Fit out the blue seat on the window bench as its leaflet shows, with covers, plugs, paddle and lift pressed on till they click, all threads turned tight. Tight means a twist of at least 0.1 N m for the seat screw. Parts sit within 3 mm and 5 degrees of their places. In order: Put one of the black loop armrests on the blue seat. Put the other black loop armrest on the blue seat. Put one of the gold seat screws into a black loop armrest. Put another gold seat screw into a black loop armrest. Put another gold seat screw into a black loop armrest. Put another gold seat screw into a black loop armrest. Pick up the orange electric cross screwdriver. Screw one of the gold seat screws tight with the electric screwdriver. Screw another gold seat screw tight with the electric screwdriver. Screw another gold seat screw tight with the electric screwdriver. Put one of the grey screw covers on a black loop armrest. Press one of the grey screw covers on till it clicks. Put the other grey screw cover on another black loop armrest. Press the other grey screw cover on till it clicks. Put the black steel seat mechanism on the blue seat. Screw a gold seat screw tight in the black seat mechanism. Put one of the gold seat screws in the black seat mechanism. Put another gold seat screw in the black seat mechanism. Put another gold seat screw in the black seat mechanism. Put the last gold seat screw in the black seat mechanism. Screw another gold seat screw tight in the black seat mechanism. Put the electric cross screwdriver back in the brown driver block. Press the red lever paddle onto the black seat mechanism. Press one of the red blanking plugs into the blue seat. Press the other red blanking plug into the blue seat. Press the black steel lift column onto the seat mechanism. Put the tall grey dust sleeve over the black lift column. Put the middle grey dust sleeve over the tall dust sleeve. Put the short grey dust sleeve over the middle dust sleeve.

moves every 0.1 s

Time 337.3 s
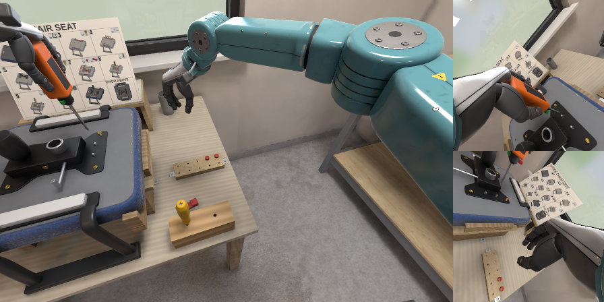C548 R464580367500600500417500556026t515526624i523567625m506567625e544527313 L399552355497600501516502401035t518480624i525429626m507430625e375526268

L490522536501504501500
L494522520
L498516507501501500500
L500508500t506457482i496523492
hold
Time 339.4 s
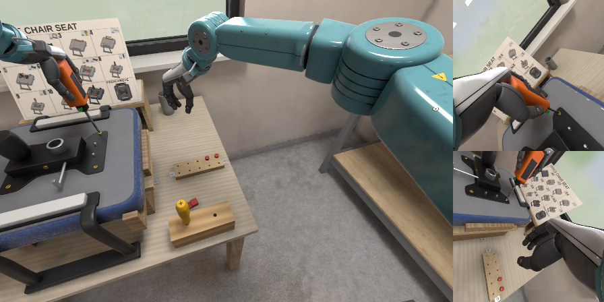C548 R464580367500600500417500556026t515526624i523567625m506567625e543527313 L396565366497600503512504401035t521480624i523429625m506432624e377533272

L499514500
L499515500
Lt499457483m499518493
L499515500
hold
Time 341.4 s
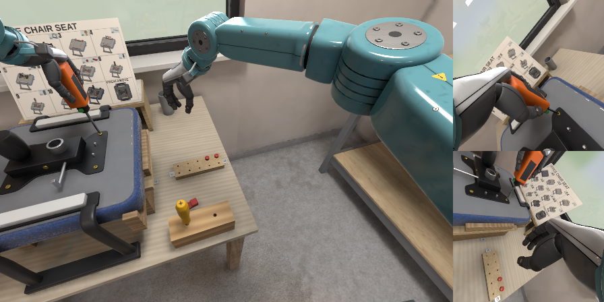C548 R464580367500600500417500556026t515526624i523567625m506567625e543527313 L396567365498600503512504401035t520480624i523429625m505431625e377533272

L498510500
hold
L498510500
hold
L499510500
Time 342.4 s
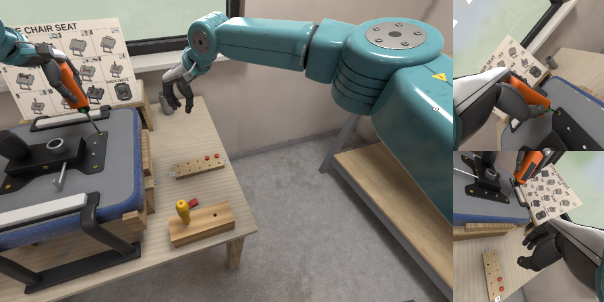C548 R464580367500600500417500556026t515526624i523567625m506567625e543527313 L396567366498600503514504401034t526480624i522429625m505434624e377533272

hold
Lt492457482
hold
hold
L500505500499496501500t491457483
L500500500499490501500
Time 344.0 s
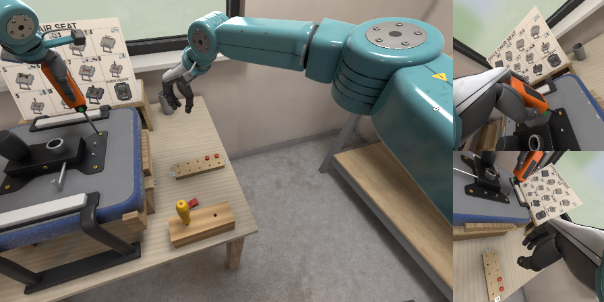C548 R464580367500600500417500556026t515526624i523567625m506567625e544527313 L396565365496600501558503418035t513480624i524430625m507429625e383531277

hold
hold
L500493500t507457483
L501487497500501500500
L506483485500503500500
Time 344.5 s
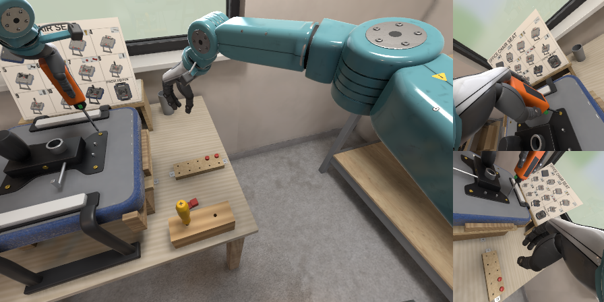C548 R464580367500600500417500556026t515526624i523567625m506567625e544527313 L396562364496600501556503418035t516480624i524429625m507430625e383530277

L512481471500506500500t507457483
L518481461500509500500e481492478
L523483456500510500500e481492476
L528484455499509500500e485492479
L532484457499509500500
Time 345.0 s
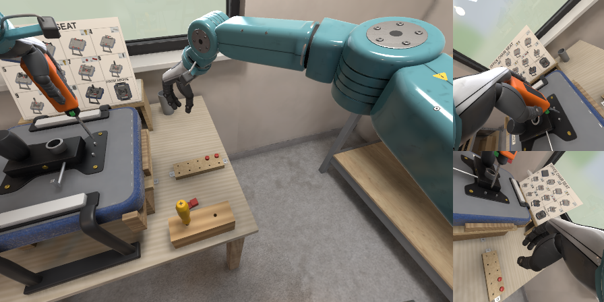C548 R464579367500600500417500556026t515526624i523567625m506567625e544527313 L408553343495600503543504410035t519480624i524429625m507431625e374527267

L536485461499508499500
L541488465499508499500
L545492471499507500500
L549498476499506500500t505457482i497523492
L551505480499505499500
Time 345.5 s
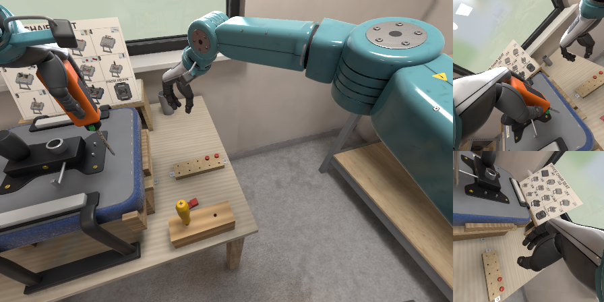C548 R464580367500600500417500556026t515526624i523567625m506567625e544527313 L430550327496600503531504405035t520480624i523429625m507431625e376524269

L552511484499504499500e522489523
L550518488499503500500e525485523
L548522490499502500500e527490524
L546527491499502499500e531493524
L544530492e532498524
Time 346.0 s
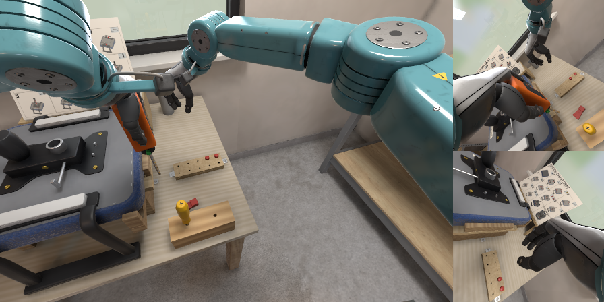C548 R464579367500600500417500556026t515526624i523567625m506567625e544527313 L455561321496600502527503404035t522480624i523429625m506432625e390519281

L542533493e535506525
L540535493500500500500e537510524
L539537494500499500500e540505521
L538538493500498500500e541507519
L536539493500497499500e542516517
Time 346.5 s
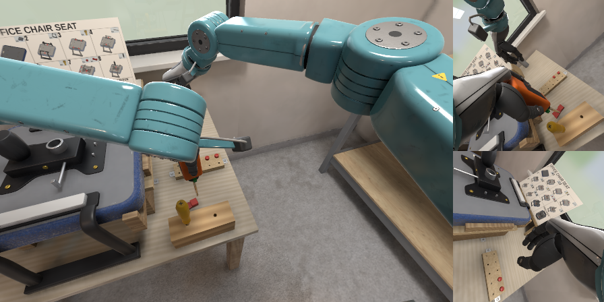C548 R464580367500600500417500556026t515526624i523567625m506567625e543527313 L476581317496600502529503404035t522480624i523429625m506432625e411522293

L533539494500496499500e540522514
L524537495e530523510
L515533496500498500500e520521506
L506525498e509516503
L502516500e502510501
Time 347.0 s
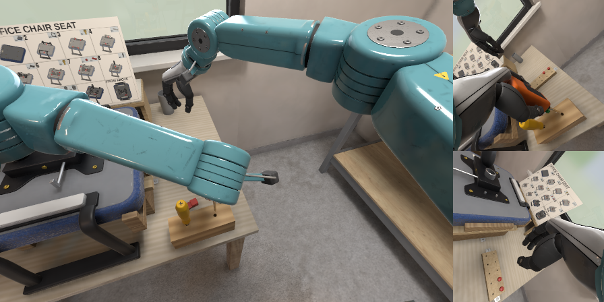C548 R464579367500600500417500556026t515526624i523567625m506567625e544527313 L485598315496600502533503406035t522480624i523429625m506432625e425533298

L500508499e500505500
hold
L500499500
Lt501457483m499519492
hold
hold
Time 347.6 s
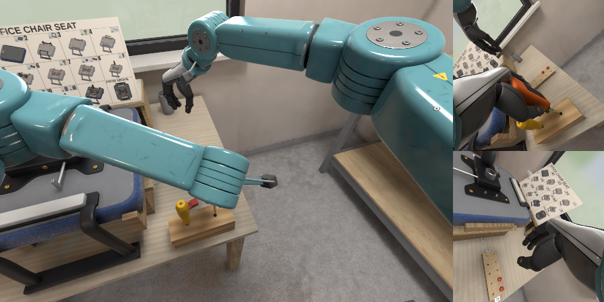C548 R464579367500600500417500556026t515526624i523567625m506567625e544527313 L486600315496600502533503406035t521480624i523429625m506432625e425534298

L499501500
L499504500
L499507500
L500507500
L500507500
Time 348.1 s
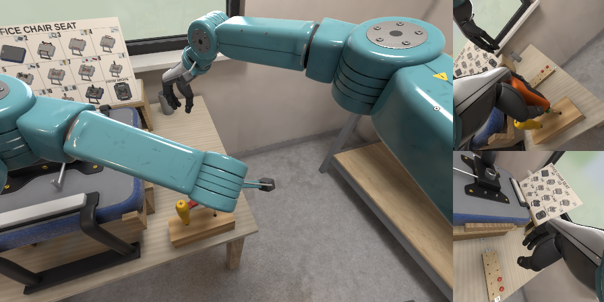C548 R464579367500600500417500556026t515526624i523567625m506567625e544527313 L485603315496600502533503406035t521480624i523429625m506431625e425536298

L500507500
L500506500
L500504500
hold
L500500500
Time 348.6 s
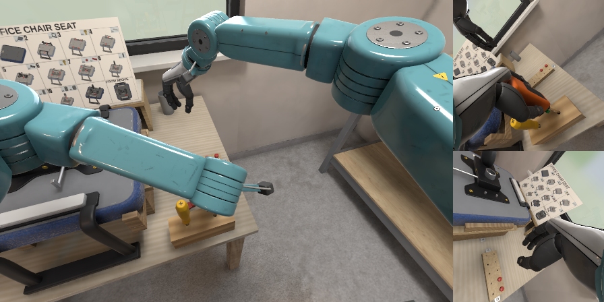C548 R464579367500600500417500556026t515526624i523567625m506567625e544527313 L485606315496600502533503406035t521480624i523429625m506431625e425538298

hold
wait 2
L500505500
L500512500
L500519499
L500523499e504511500
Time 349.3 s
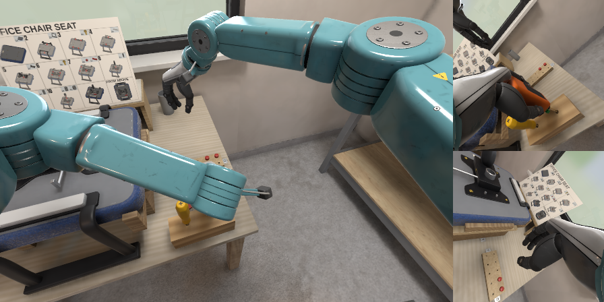C548 R464579367500600500417500556026t515526624i523567625m506567625e544527313 L485610315496600502533503406035t521480624i523429625m506432625e426541298

L500522500e504509500
L500518500
L500512500
L500507500
L500503500t500457483i499523493
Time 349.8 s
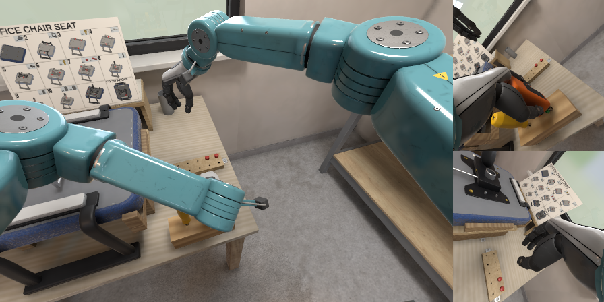C548 R464579367500600500417500556026t515526624i523567625m506567625e544527313 L485619315496600502533503406035t521480624i523429625m506432625e427545297

hold
hold
hold
Lt500477494i498512497m499510496
Lt501500500i499500500m500501500
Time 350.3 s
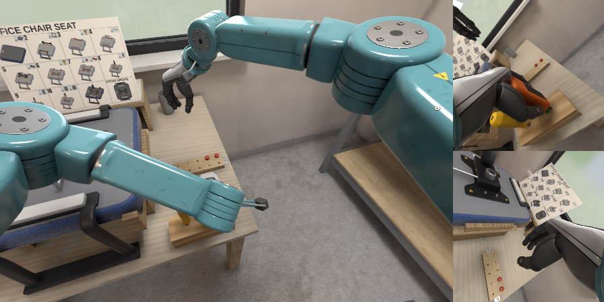C548 R464579367500600500417500556026t515526624i523567625m506567625e544527313 L485619315496600502533503406036t520481624i524429626m506431625e427546297

Lt500501500i500499500m500499500
L500500500t500501500i500499500m500499500
L500500500t500501500i500498500m500498500
Lt500501500i500498500m500498500
Lt498506500i500492500m500492500
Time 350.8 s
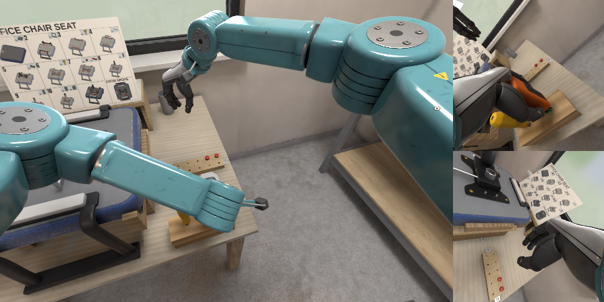C548 R464579367500600500417500556026t515526624i523567625m506567625e544527313 L485619315496600502533503406043t521484624i524425626m506427625e427546297

Lt495508500i500488500m500490500
Lt494507500i500489499
Lt496502500i500497500
L500496500t499498500i500502500
L500490500i500504500
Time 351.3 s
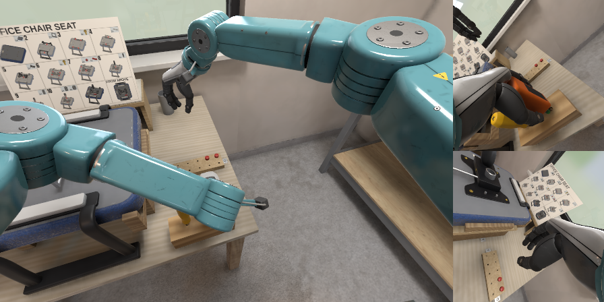C548 R464579367500600500417500556026t515526624i523567625m506567625e544527313 L485618315497600502533503406058t515490624i524416626m506418625e427545297

L500481500
L500474500
L500467499e496478501
L500461500
L497460500500503499500
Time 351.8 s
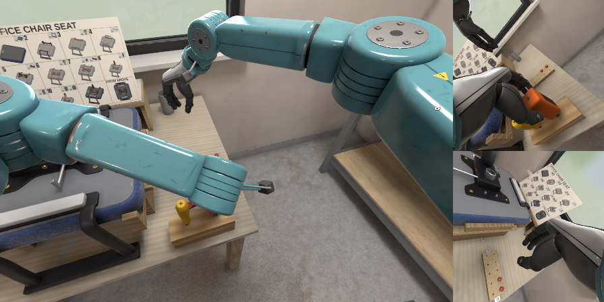C548 R464579367500600500417500556026t515526624i523567625m506567625e544527313 L485602315497600502532503405056t515489624i524418625m506418625e425537298

L493464498500508499500
L488472497501513498500
L484480497501516497500
L480487496500518497500e457487485
L479490495500519497500e455490481
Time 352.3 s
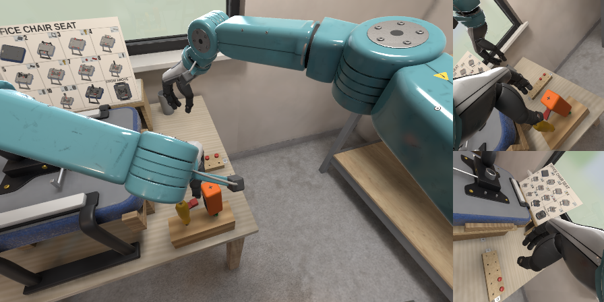C548 R464579367500600500417500556026t515526624i523567625m506567625e544527313 L477590313502600503506503400056t515489624i524418625m506418625e409527293

L479493495500518497500e455495478
L478496495499518497500e454500474
L477498496499518496500e453500469
L476499496499518496500
L477500495499519497500
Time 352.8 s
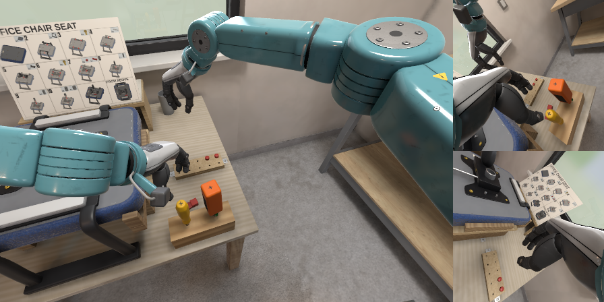C548 R464579367500600500417500556026t515526624i523567625m506567625e544527313 L466589311509600500473502404056t515489624i524418625m506418625e385527279

L477501495499519497500
L477501495498518497500
L477501495498518497500
L480499496498516498500
L484498498499513498500
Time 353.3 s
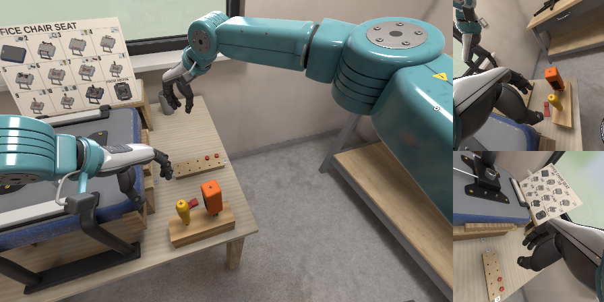C548 R464579367500600500417500556026t515526624i523567625m506567625e544527313 L455589308513599494445502417056t515489624i524418625m506418625e370528262

L490499499500508498500
L496500500500504499500
hold
L500500500
hold
hold
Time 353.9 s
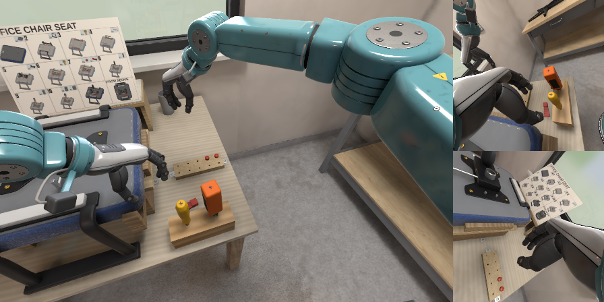C548 R464579367500600500417500556026t515526624i523567625m506567625e544527313 L453588308514599493440503420056t515489624i524418625m506418625e368528258

B502494491
B506482475
B509469458
B511460445
B512454438
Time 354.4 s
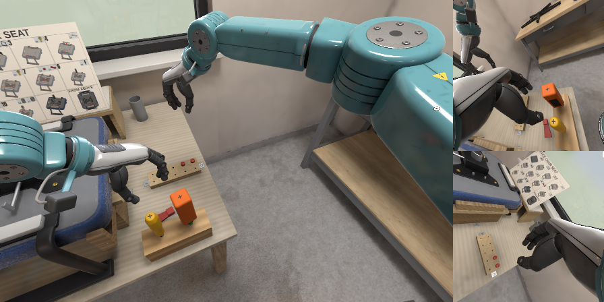C548 R464580367500600500417500556026t515526624i523567625m506567625e544527313 L453589308514599493440503420056t515489624i524418625m506418625e368528258

B512453436
B512455438
B510461446
B508470459
B505482475
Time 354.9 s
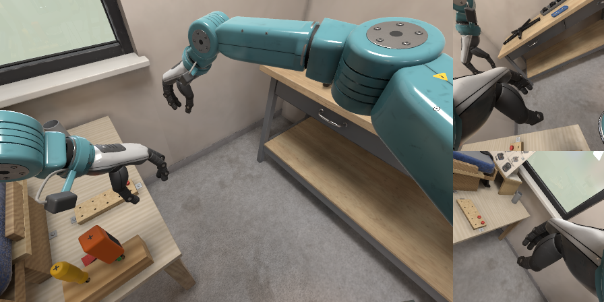C548 R464580367499600500417500556026t515526624i523567625m506567625e543527313 L453588308513599493440502420056t515489624i524418625m506418625e367528258

hold
hold
L498500499
hold
hold
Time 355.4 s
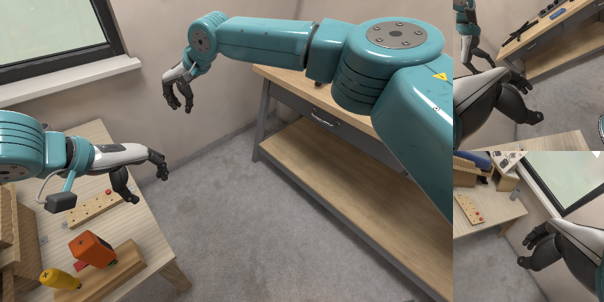C548 R464579367500600500417500556026t515526624i523567625m506567625e544527313 L453588308514599493440503420056t515489624i524418625m506418625e368528258

hold
hold
hold
hold
L497507503500504499500t500496500i500504500m500504500
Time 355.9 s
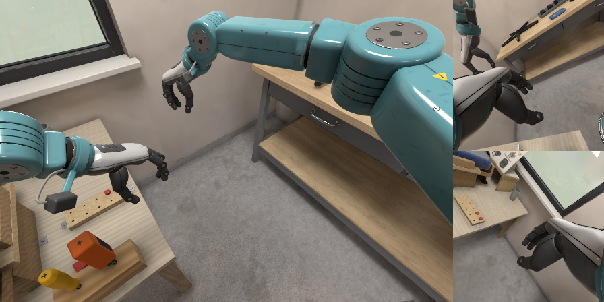C548 R464579367500600500417500556026t515526624i523567625m506567625e543527313 L453588308514599493440503420056t515489624i524418625m506418625e368528258

L493514507499509499500t500495500i500505500m500505500
L488520510498514499500i500505500m500505500
L485523511497517498500t500496500i500505500m500505500
L481522512498518498500t500496500
L477520511498518498500t499500500i500501500m500501500
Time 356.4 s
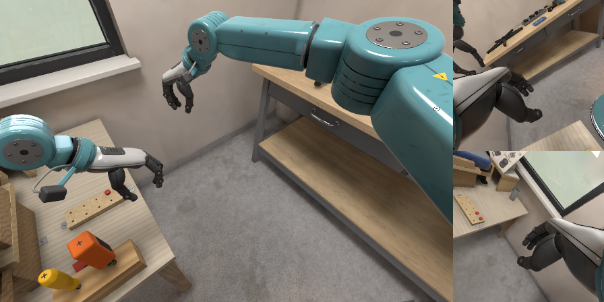C548 R464579367500600500417500556026t515526624i523567625m506567625e544527313 L447598312514598486422502437042t516483625i524426625m506426625e368533259

L474517507498518499500t500493499i499504499m500504499
L473514505498518499500t500498500i500501500m500501500
L471512503497519499500t500495500i500503500m500503500
L471511500497519499500t500501500i500499500m500499500
L471510498497519499500i500499500
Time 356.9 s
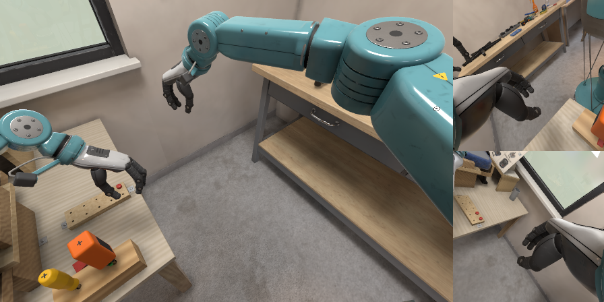C548 R464579367500600500417500556026t515526624i523567625m506567625e544527313 L432606314510597477406501466035t515478624i524428625m506428625e369541261

L471510496497518500500m500498500
L471511494497518500500e505504507
L473513492497518500500e506503509
L474514491497518501500
L476516489497519501500
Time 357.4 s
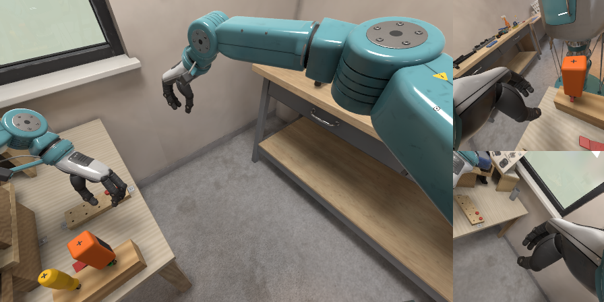C548 R464579367500600500417500556026t515526624i523567625m506567625e544527313 L417612311502595469400501498038t515480624i524427625m506426625e372544265

L477517488497519501500
L479519486497518501500
L481521486497518502500
L484523486497518502500
L486524486497518502500
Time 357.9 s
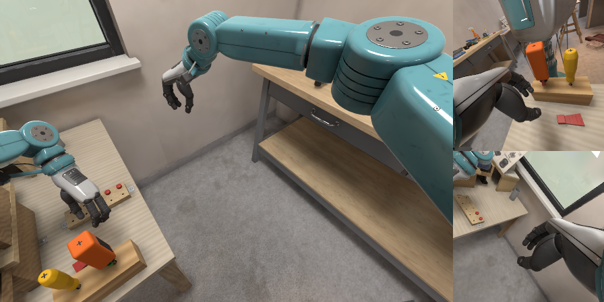C548 R464579367500600500417500556026t515526624i523567625m506567625e544527313 L405622304490593466405501531038t515480624i524427625m506426625e376549269

L487525485497518502500e509508509
L488525485497518502500
L491526485498518502500
L492530486498516502500
L494531488498514502500
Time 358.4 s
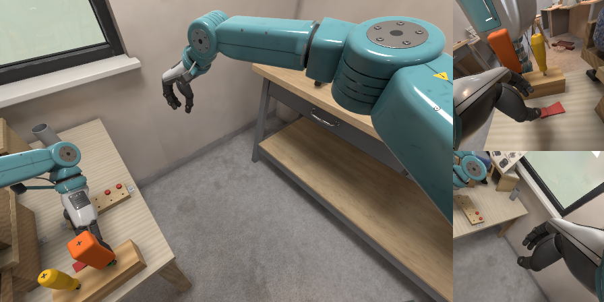C548 R464579367500600500417500556026t515526624i523567625m506567625e544527313 L399636296476591467420501560038t515480624i524427625m506426625e381555273

L497526493499508502500
L499519498500503501500
L500510500
hold
hold
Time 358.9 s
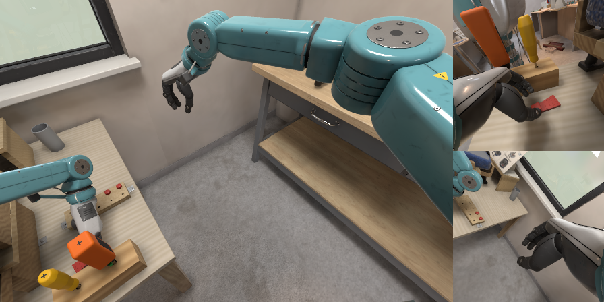C548 R464579367500600500417500556026t515526624i523567625m506567625e544527313 L398644294472590468425500566038t515480624i524427625m506426625e385560274

L500500500
hold
L499504500
L499510500500501500500
L499515500
L499518500
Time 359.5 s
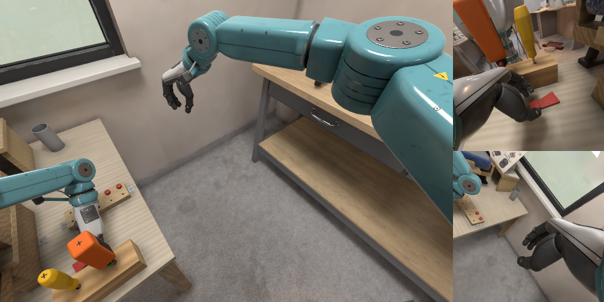C548 R464579367500600500417500556026t515526624i523567625m506567625e544527313 L398649294472590468425500566038t515480624i524427625m506426625e386563275

L500517499
L500512500
L500508500
L500505500
L500504500
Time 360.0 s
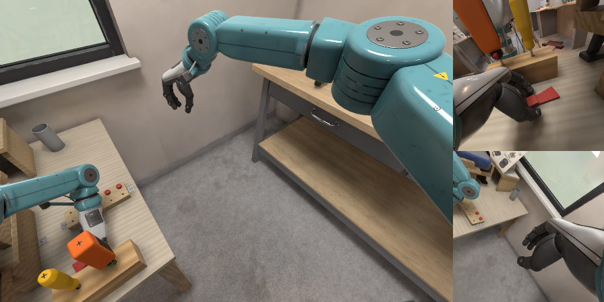C548 R464579367500600500417500556026t515526624i523567625m506567625e544527313 L398654294472590468425500566038t515480624i524427625m507426625e390567276

Le502498502
hold
hold
Lm499500501
R502500499 Lt500498500i500502500m499502501
R512502494500501500500 Lt500495500i500504500m500504501
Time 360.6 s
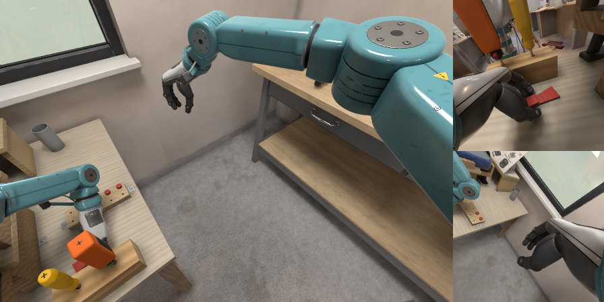C548 R464579366500600500417500556026t515526624i523567625m506567625e544527313 L398654294472590468425501566038t515479624i524427625m507427625e390567276

R524504489500502500500 L500502500501500500500i500504500
R537506483500504500500 Lt500496500i500504500m500505500
R544507478500505500500e554486495 Lt500497500i500504500m499505500
R548508475499505500500e553487492 Lt500497500i500504500m499505500
R549508475499504500500e553491488 Lt500497500i500504500m499505500
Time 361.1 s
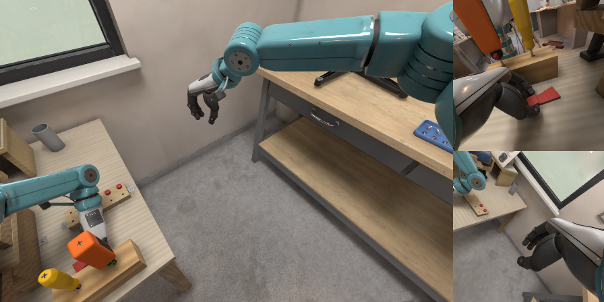C548 R483582357500600501421499562026t515526624i523567625m506567625e567522312 L398654294473591468425501566026t516473624i524434625m507431625e390567276

R549509476499504500500e549495486 L499502501t500497500i500504500m500505500
R549509476499505499500 Lt500496500i500505500
R549509475499505499500 Lt500501500i500499500m500505500
R549508476499505499500 Lm499505500
R549508476499505500500 Lt500499500i499502500m499500500
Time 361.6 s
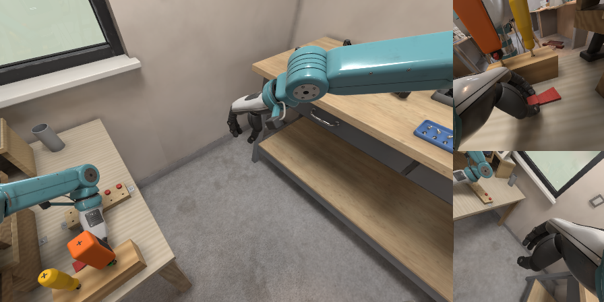C548 R509587343499600501427499568026t515526624i523567625m506567625e593521301 L398654294473591468425501566023t515473624i524435625m507435625e390567276

R547509477499504500500 L499501500t501488498i499507499m499503499
R538507481499504499500e533505474 L499498500t501479494i498511497m499507497
R528505486e522502480 L499493500t502473490i498514495m499512495
R515503493500501499500 L499487500t502478492i498513496m500510496
R505501498 L500482500t502484495i499510497m500508497
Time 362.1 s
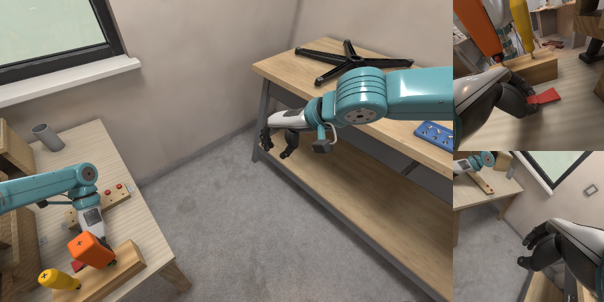C548 R527590334500600500431499572026t515526624i523567625m506567625e609524289 L398651294472591469425500566018t515470624i524437626m506436625e388564275

L501473503500498500500
L502465506500495500500
R500500500 L507463512499490500500
L511465518499484500500
L514466522499481499500e498485504
